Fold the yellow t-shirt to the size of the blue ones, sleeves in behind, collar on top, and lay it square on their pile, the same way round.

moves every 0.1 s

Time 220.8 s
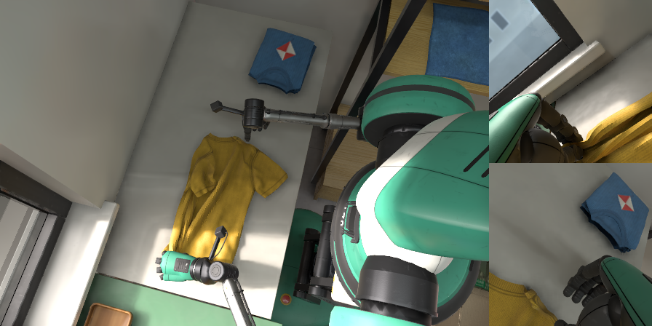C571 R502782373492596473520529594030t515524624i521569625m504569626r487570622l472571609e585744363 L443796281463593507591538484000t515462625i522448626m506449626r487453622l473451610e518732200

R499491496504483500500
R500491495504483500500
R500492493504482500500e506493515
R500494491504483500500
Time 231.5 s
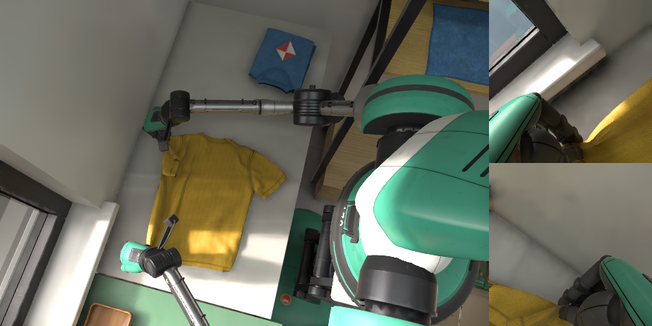C571 R439777366514599497404514525000t515542624i522552626m504549626r487547622l472549609e541730367 L427788285500600500597500474000t515463625i522448626m506449626r487453622l473451610e500722210

hold
R500500500
hold
hold
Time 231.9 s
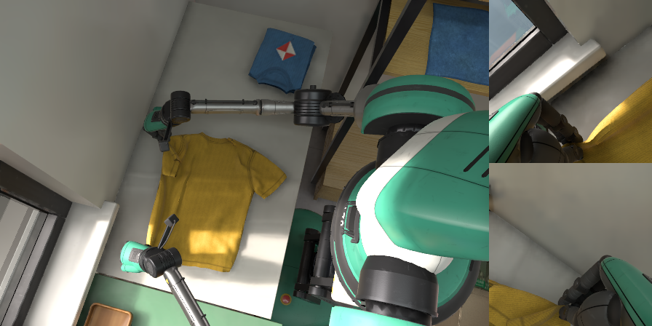C571 R439777366513599497404514525000t515542624i522552626m504549626r487547622l472549609e541730367 L427788285500600500597500474000t515463625i522448626m506449626r487453622l473451610e500722210

hold
hold
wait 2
R504498500501500502500 L502499499500500501500
R508496500501500504500 L505498498501499503500
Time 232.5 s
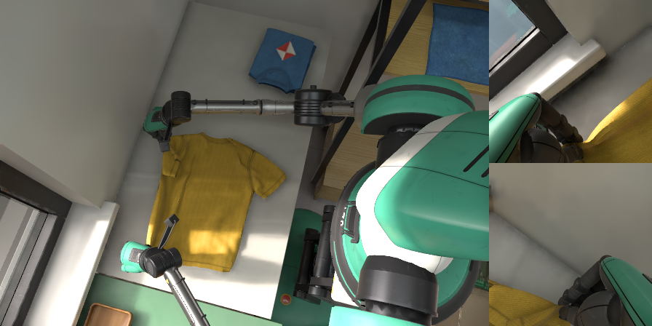C571 R440776366512599497404513526000t515542624i522552626m504549626r487547622l472549609e542731368 L427788285500600500597500474000t515463625i522448626m506449626r487453622l473451610e501723210

R512495500501499504500 L508497497501499504500
R514495499501499505500 L509497497501499504500e504500490
R514496498502499506500 L509498497501499504500
R515497498502499506500 L509499498501499505500
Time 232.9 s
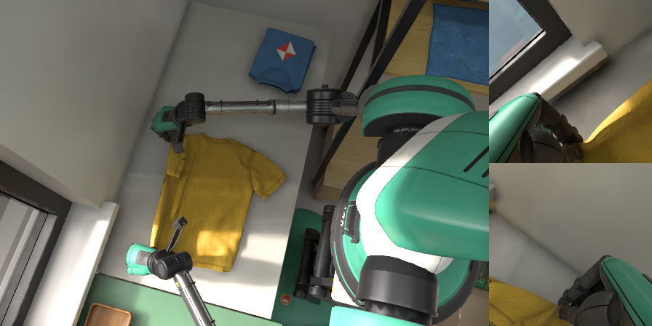C571 R445775365504600499403504524000t515542624i522552626m504549626r487547622l472549609e551734370 L431787284493600502597507476000t515463625i522448626m506449626r487453622l473451610e503723205

R515498498501499506500 L509499498501499505500
R516499498501498506500 L510500498501499505500
R517501497502498506500 L510501497501499505500
R518503498502499506500 L511502497501498505500
